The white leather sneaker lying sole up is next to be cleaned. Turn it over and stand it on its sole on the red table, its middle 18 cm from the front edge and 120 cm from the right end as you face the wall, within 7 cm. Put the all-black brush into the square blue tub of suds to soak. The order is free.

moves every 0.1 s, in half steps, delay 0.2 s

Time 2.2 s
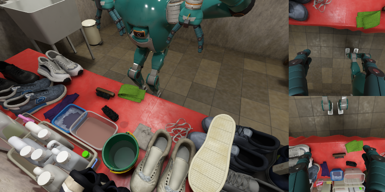C552 R456574417501600500589499454126t500425646i512574647m488574647e399532465 L542581389500600500411500546126t500575645i512426647m488426647e604552418

hold
R500506500e496520490 L500506500
R500518498e492554475 L500518500e500518498
R500536498e492584465 L500534498e499536496
R500548498e494598462 L500548498502500500500e499546496
R500556498e494602464 L500556498e502546500
R500552500e497588470 L500552500e502542502
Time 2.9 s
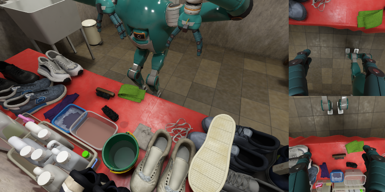C552 R455583417501600500589499454126t500425646i512574647m488574647e398548458 L542589389500600501411499546126t500575645i512426647m488426647e604558417

R500546500e498574476 L500546500e502540502
R500538500e501564480 L500540500e500536502
R500538500e501560482 L500538500e501530504
R500536500e500550486 L500536500e502522510
R500534500e498540490 L500534500e502518514
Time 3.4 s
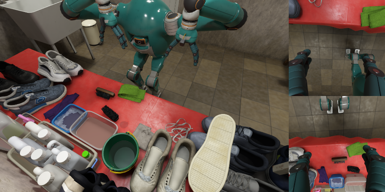C552 R455595417501600500589499454126t500425646i512574647m488574647e397568452 L542601389500600501411499546126t500575645i512426647m488426647e604569418

R502528502e499532492 L500528502e500518512
Re501522494 L500514502498500500500e500514512
R500502502 L500502502
hold
hold
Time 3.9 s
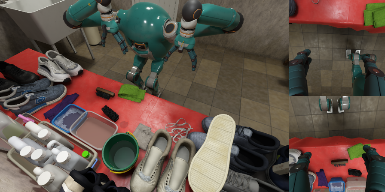C552 R456599417501600500589499454126t500425646i512574647m488574647e397575450 L542606389500600500411500546126t500575645i512426647m488426647e604572420

hold
R500504498t500501500i500499500m500499500
R498506488496494501500t500509500i500491500m500491500e493494507
R496512474490486500500t500512500i500488500m500488500e492484511
R491522453484474499500t500511500i500489500m500489500e484490515
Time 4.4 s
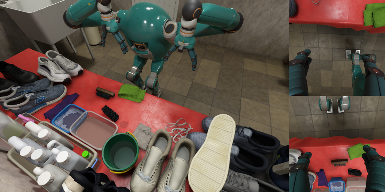C552 R455600416501600498590499457121t500430646i512568647m488568647e397575450 L542606389500600500411500546126t500575645i512426647m488426647e604572420

R486532435477464497500t500508499i500490499m500490499e480490517 L500500500
R484538424473458498500t500506500i500489500m500489500e476502516
R483540420471454498500t500506500i500489500m500489500e481522505
R483542418471454498500t500506500i500488500m500488500e478540501
R483542416471454498500t500507500i500489500m500489500e481552497 Le500502498
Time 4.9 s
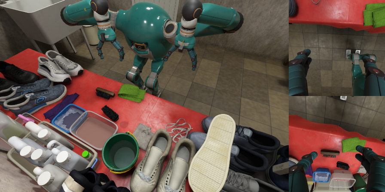C552 R452609397507597478599491493091t500443646i512551647m488551647e392575454 L542606389500600500411500546126t500575645i512426647m488426647e604572420

R483540416469454499500t500508500i500489500m500489500e483562495
R483542418469452499500t500508500i500495500m500495500e487560494
R483542416471452498500t500509500i500495500m500495500e486554500
R483542416471454498500t500509500
R483542416471454498500t500504500i500499500m500499500
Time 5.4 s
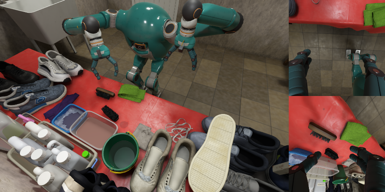C552 R448619376521589460594493533070t500453646i512540647m488540647e388589452 L542606389500600500411500546126t500575645i512426647m488426647e604573420

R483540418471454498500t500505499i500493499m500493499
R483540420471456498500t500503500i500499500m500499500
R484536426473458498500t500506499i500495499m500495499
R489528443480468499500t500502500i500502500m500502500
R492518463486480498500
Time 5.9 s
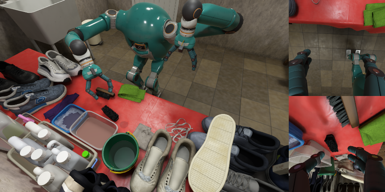C552 R443629354541577452573504568057t500461645i512535646m488535646e392603449 L542606389500600500411500546126t500575645i512426647m488426647e604573420

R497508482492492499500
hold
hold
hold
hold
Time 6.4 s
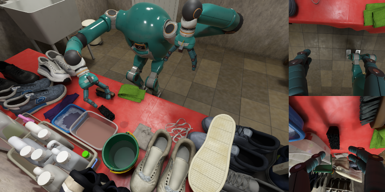C552 R443632349546574450567508574058t500462645i512537646m488537646e394605447 L542606389500600500411500546126t500575645i512426647m488426647e604573420

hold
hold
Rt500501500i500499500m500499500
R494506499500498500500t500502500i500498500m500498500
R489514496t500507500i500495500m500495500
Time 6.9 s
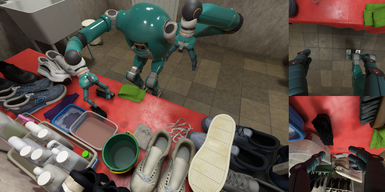C552 R443632349545574450567508574058t500462645i512537646m488537646e394605447 L542606389500600500411500546126t500575645i512426647m488426647e604573420

R484526490500496500500t500502500i500499500m500499500
R486536486t500509498i500493499m500493499
R499544480500498500500t500499500i500499500m500499500
R512544476500498500500t500501500i500497500m500497500
R518538475t500502500
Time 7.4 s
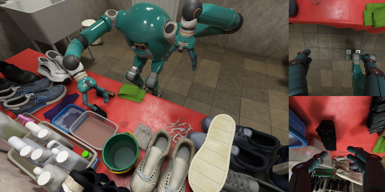C552 R440639346547574451565509575045t500469644i512531646m488531646e397609446 L542606389500600500411500546126t500575645i512426647m488426647e604573420

R517532479t500499500i500500501m500500501
R514530488t500502500i500498500m500498500
R509532493t500502501i500496500m500496500
Rt500502502i500495500m500495500
Rt500502502i500495500m500495500
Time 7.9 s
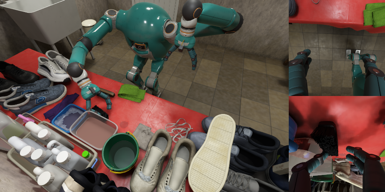C552 R444643341547572449565511575041t500472644i512529646m488529646e403611443 L542606389500600500411500546126t500575645i512426647m488426647e604573420

Rt500502502i500495500m500495500
Rt500502501i500495500m500495500
Rt500502501i500495500m500495500
Rt500502501i500495500m500495500
Ri500495500m500495500
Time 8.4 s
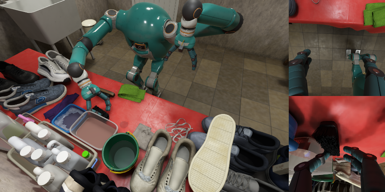C552 R444643340546572449565512575032t500474644i512523647m488523647e403611443 L542606389500600500411500546126t500575645i512426647m488426647e604573420

Rt500502501i500495500m500495500
Rt500502501i500495500m500495500
R503532504i500495500m500495500
Rt500498501i500495500m500495500
Ri500495500m500495500
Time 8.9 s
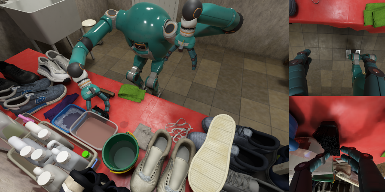C552 R444643340546572449565512575024t500474644i512515647m488515647e403611443 L542606389500600500411500546126t500575645i512426647m488426647e604573420

Ri500495500m500495500
Rt500498501i500495500m500495500
Rt500498501i500495500m500495500
Rt500498501i500500499m500495500
Rt500501501i500497499m500498499
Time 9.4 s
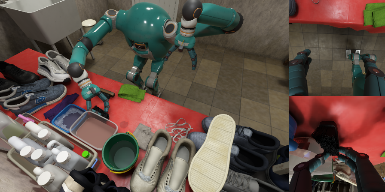C552 R444643341546572449565511575020t500472644i512510647m488508647e403611443 L542606389500600500411500546126t500575645i512426647m488426647e604573420

Rt500509499i500492497m500494497
Rt500516496i500486494m500490494
Rt500518495i500485493m500489494
Ri500485493
R500528502
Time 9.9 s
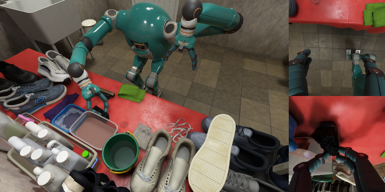C552 R444643341547572449565511575016t500474643i512508646m488505645e403611443 L542606389500600500411500546126t500575645i512426647m488426647e604573420

R499522506
R500512510e494494503
R497488519
R494460523
R491428522t500513497i500484493m500499501
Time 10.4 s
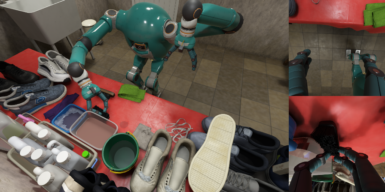C552 R444642342546574451565510576010t500476644i512509647m488496641e401609444 L542606389500600500411500546126t500575645i512426647m488426647e604573420

R489418518t500506499i500488495m500504503
R490434514t500508498i500486495m500503503
R493458507t500510497i500486494m500501501
R496480503t500513496i500485494m500498499
R498494502t500508497i500490496m500501500
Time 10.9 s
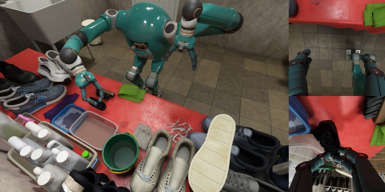C552 R441626346547574452565509576011t500475645i512508647m488497643e397601445 L542606389500600500411500546126t500575645i512426647m488426647e604572420

Rt500505498i500491496m500504501
Ri500491497m500504502
R498500498500502500500t500507498i500490496m500501501
R491498497500508500500i500491497
R481492497500516500500
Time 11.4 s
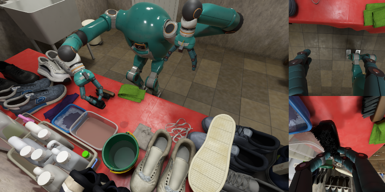C552 R441625347547574452565509576013t500474645i512508647m488500644e397601445 L542606389500600500411500546126t500575645i512426647m488426647e604572420

R463486494498528498500
R450480490498538498500e471482521
R441480487498546498500
R439480483498550498500t500509498i500490496m500499500
R439488475496550499500t500508498m500500501
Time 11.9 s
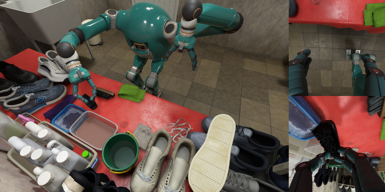C552 R429620344529573438586508550012t500475645i512508647m488499644e392598449 L542606389500600500411500546126t500575645i512426647m488426647e604572420

R440496465496550499500
R443504456498550500500
R446508452498548500500t500509497i500489496m500498499
R455522458496540501500t500511496i500488495m500497498
R467536469496530501500t500513496i500486495m500496498
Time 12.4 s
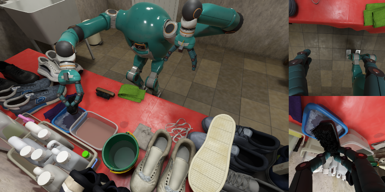C552 R412621333499571430599508508011t500475645i512508647m488498644e396595447 L542606389500600500411500546126t500575645i512426647m488426647e604573420

R479554481498518500500t500512497i500487495m500498499
R490560489500508500500t500508498i500489496m500502501
R497556496
R500546500e496516503
R502530500
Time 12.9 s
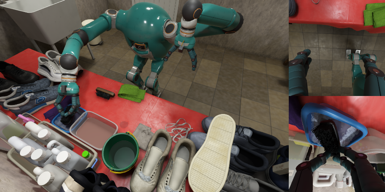C552 R408633329491571430600509496011t500475645i512508648m488497643e400601444 L542606389500600500411500546126t500575645i512426647m488426647e604572420

R500518500
hold
hold
hold
hold
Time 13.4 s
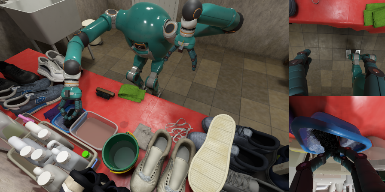C552 R408638329491570430600509496011t500475645i512508648m488498644e400602444 L542606389500600500411500546126t500575645i512426647m488426647e604572420

hold
Rt500504499i500494498
Rt500501500i500499500
Rt500498500i500502500m500502500
Rt500497500i500503500m500503500
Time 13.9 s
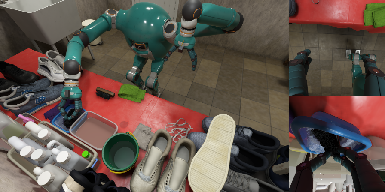C552 R408638329491570430600509496012t500475646i512509648m488498644e400602444 L542606389500600500411500546126t500575645i512426647m488426647e604572420

Rt500496499i500504499m500505500
Rt500492500i500513499m500515501
Rt500484500i500523499m500528502
Rt500488500i500520499m500524502
Rt500495500m500520502
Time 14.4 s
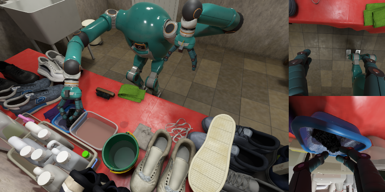C552 R408638329491570430600509496034t500466646i512521647m488512645e400602444 L542606389500600500411500546126t500575645i512426647m488426647e604572420

Rt500502500i500505500
R500494502t500505500 L501498494498500500500t500495500i500505500m500505500
R501484504t500506500i500501500m500503500 L503494479496502501500
R501464506t500504500 L507490456490504500500t500495500i500505500m500505500
R502444510 L512484433484506499500t500494502i500504501m500504501
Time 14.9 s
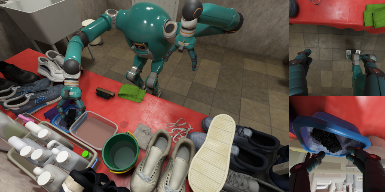C552 R408635330491570430600509496051t500464646i512533647m488532647e399601444 L542605386500600498412501547123t500571646i512431647m488431647e604573420

R505428521t500492500i500509500m500510500 L517478416479508497500t500499500i500501500m500501500
R510424537t500483500i500517500m500518500 L518476406479510495500t500495501i500505501m500505501
R515428554t500477500i500524500m500524500 L517476402477510496500t500502499i500499499m500499499e472538452
R521432568t500481500i500521500m500520500 L517478400475508496500e476524465
R524436577t500487499 L519474402475508496500e478512473
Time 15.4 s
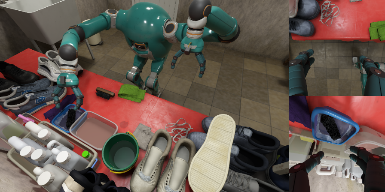C552 R411618338491570429600509496081t500451646i512548647m488548647e393593449 L546600364501598482416511553114t500566647i512435647m488435647e599582408

R524438577 L517476402475510496500e478504477
R520450562t500497500 L517476400475510496500
R515464544t500499500 L517478400475510496500
R510482525 L516488398477510497500
L516498398479508497500
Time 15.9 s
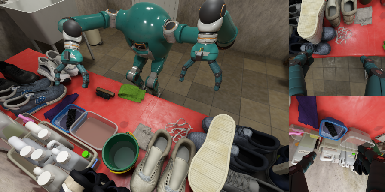C552 R416603356491570429600509496106t500438645i512561647m488560647e384586457 L551592334501591459421526556120t500569646i512432646m488432646e592585401

L514510399481506497500
L514520399481506497500
R500500500 L513524401483506497500
L513524405484506499500
L510520420486504498500
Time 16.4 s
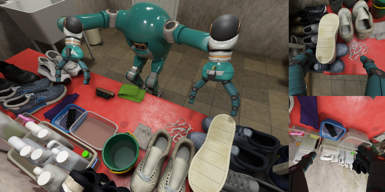C552 R417603356491571430600509496106t500438645i512561647m488560647e383585457 L554595310500585447425535556120t500569646i512432646m488432646e584589394

L507514444489504498500
L503506469
L502502488
hold
L500500500
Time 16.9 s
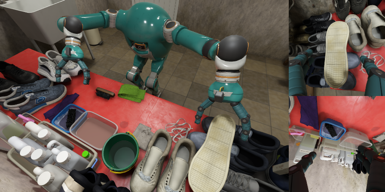C552 R416603356491571430600509497106t500438645i512561647m488560647e383585457 L556598297499581441427540556120t500569646i512432646m488432646e578590391

hold
L499504496t500495500i500506500m500506500
L500514490498500502500
L501530480499500506500t500495500i500506500m500506500
L501548467497502509500
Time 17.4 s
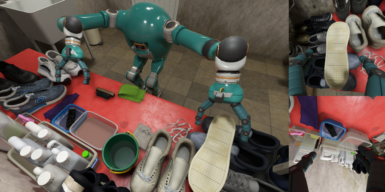C552 R416603356491571430600509497106t500438645i512561647m488560647e383585457 L556599296499580441427540555112t500565646i512437646m488437646e578591391

L499560458497502509500t500498500i500505500m500505500
L499564454497502507500
L497560458t500497499i500506500m500506500
L496550464t500497499
L496536474t500496500
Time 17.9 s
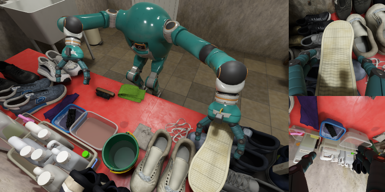C552 R416603356491571430600509497106t500438645i512561647m488560647e383585457 L555615284493579439425536556100t500561646i512444646m488444646e574596388

L498520484t500496500
L501508492t500499500i500501500m500501500
Lt500495501i500505501m500505501
L500502500t500498500i500500501m500500501
Lt500496500i500504500m500504500
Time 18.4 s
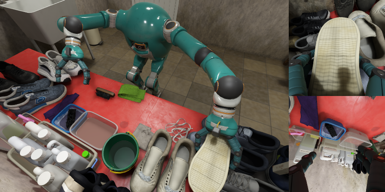C552 R416603356491571430600509497106t500438645i512561647m488560647e383585457 L555619281493579439425536556094t500557646i512446647m488446647e570597386

L500500500t500496500i500504500m500504500
Li500504500m500504500
Lt500497500i500504500m500504500
Lt500502500i500499500m500504500
Lm500504500
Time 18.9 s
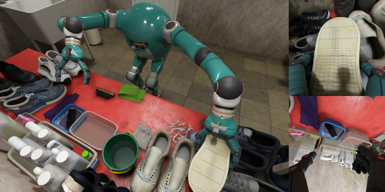C552 R416603356491571430600509497106t500438645i512561647m488560647e383585457 L555619281493579439425536556084t500552646i512450647m488452647e570598386

Lm500505500
hold
Lm500505500
Lm500505500
Lt500493500i500503500m500503500
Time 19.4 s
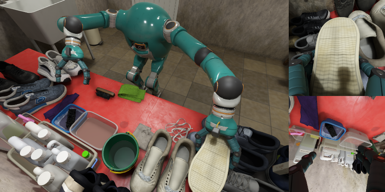C552 R416603356491571430600509497106t500438645i512561647m488560647e383585457 L555619281493579439425536556085t500554646i512449647m488457647e570598386

Lt500481499i500511500m500510499
Lt500471497i500519499m500518497
Lt500471496i500522498m500522496
L502496502t500472496i500523498m500524496
L501484504t500473496i500523498
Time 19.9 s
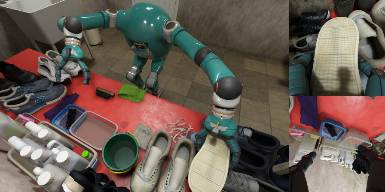C552 R416603356491571430600509497106t500438645i512561647m488560647e383585457 L555620281493579439425536556076t500548645i512451647m488459647e570598386

L501470508
L500446514t500473496i500520498
L501426518500500502500
L501418520
L501422520
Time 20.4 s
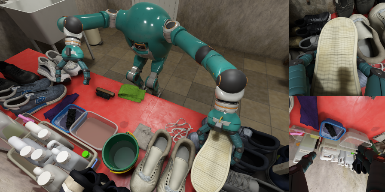C552 R416603356491571430600509496106t500438645i512561647m488560647e383585457 L555608284493579439425536556071t500546645i512455647m488462647e570593387

L501440516
L500460512
L499482506
hold
L500498500
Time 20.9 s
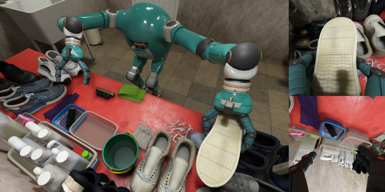C552 R416603356491571430600509497106t500438645i512561647m488560647e383585457 L556597287493579439425536556071t500546645i512455647m488462647e569587387

hold
R500500502500502498500 L498496502
R509498505499502492500 L489494510503498508500
R517496507498502484500e493500507 L479492522507496517500
R533494515496502472500e488502512 L461484536511492529500
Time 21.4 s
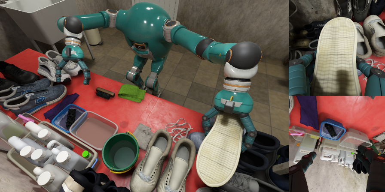C552 R418603357494570429600505495106t500438645i512561647m488560647e383586458 L554596288490580441423532556071t500546645i512455647m488462647e569586387

R548492521494502460500e484516513 L449480551516488540500
R557490525493504453500 L440478558518488548500
R561492527494504448500 L437482561520488551500
R563488527494504446500 L437482563521488553500
R563490527492504447500 L437484565520488551500
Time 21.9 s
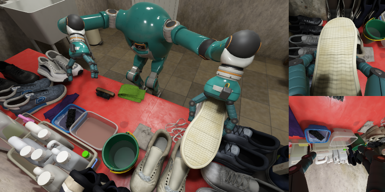C552 R431600362515565426595470493106t500438645i512561647m488560647e379590461 L540592301467580450414496550071t500546645i512455647m488462647e575589389

R563490527492504447500e491524507 L435488565520490551500e539540516
R563492527492504449500e487540510 L433492563521490553500e540542520
R563492527492504449500 L433496563521490553500e547546527
R563494527494502446500 L433498563519492554500
R563490527492504447500 L431498563519494554500
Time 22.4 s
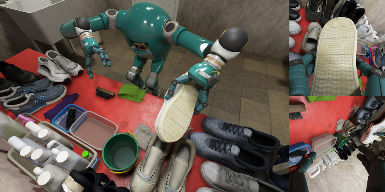C552 R448598369539546420569428493106t500438645i512561647m488560647e376601463 L522590318436565459423448536071t500546645i512454647m488462647e586599394

R565492526492504449500 L431502563519494554500
R567492526492504449500 L429508564519494554500
R565492526494504446500 L429510564519496554500
R561492525494504448500 L431510562518496552500e499588516
R556492524493504455500 L434510559518496548500
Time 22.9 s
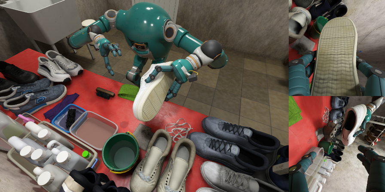C552 R466594376552518416527404496106t500438645i512561647m488560647e381621461 L502591336413534464457412520071t500545645i512454647m488461647e594616401

R543494517494502464500 L449506547512498537500
R526496512496502476500 L468502529508500525500
R511498504 L484500515
hold
R500500500
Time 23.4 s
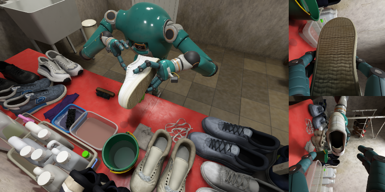C552 R475593379552500415500400500106t500438645i512561647m488560647e392637459 L490593347407512465484402510071t500545645i512454646m488461647e592631404

hold
R502500500t500505500i500497499m500497499
R507500491i500496499
R513500480i500496500m500496500
R524500462t500505501i500496501m500496501
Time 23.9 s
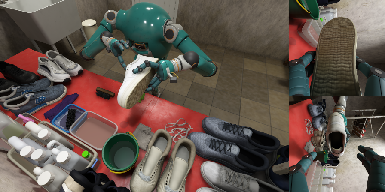C552 R476593379552500415500400500100t500441645i512558646m488558646e392637458 L490592347407512465484402510071t500545645i512454646m488461647e592631404

R534500446t500501500i500499500m500499500
R539500437t500502501i500495501m500496501
R539500437t500508501i500491501m500491501
R532500448t500503500i500496500m500496500
R524498462t500502499i500498499m500498499
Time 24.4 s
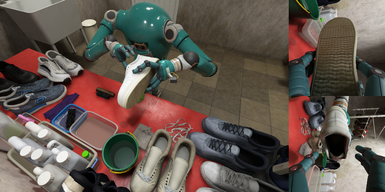C552 R484593365553500415500400500090t500446646i512552647m488552647e402634450 L490592347407512465484402510071t500545645i512454646m488461647e592631404

R516500475t500500499
R510498486t500506500i500494500m500495500
R503500493t500501500i500500499m500500499
Ri500501500m500501500
Rm500502500
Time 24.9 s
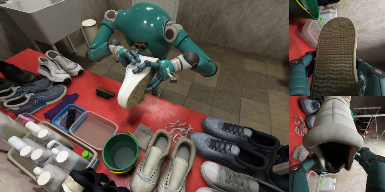C552 R488593358553500415500400500079t500451646i512547647m488548647e407632447 L490592347407512465484402510071t500545645i512454646m488461647e592631404

Rt500503499i500495500m500495500
Rt500505500i500495500m500495500
Rt500505500i500495500m500495500
Ri500495500m500495500
Ri500495500m500495500
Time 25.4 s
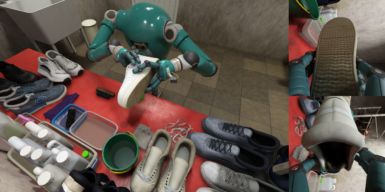C552 R488593358552500415500400500073t500454646i512545646m488545647e407632447 L490592347407512465484402510071t500545645i512454646m488461647e592631404

Rt500502500i500495500m500495500
Rt500504500i500495500m500495500
Rt500505500i500495500m500495500
Rt500500499i500495500m500495500
Rt500499500i500501500m500495500
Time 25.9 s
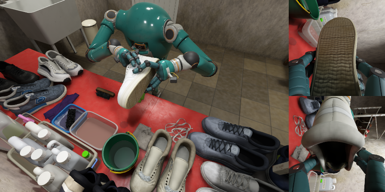C552 R488593358552500415500400500064t500457646i512539647m488538647e407632447 L490592347407512465484402510070t500545645i512454646m488461647e592631404

Rt500505500i500497500m500497500
Rt500517499i500490499m500491499
Rt500527495i500481497m500484497
Rt500528494i500479496m500480496
Rt500528493i500477495m500478495
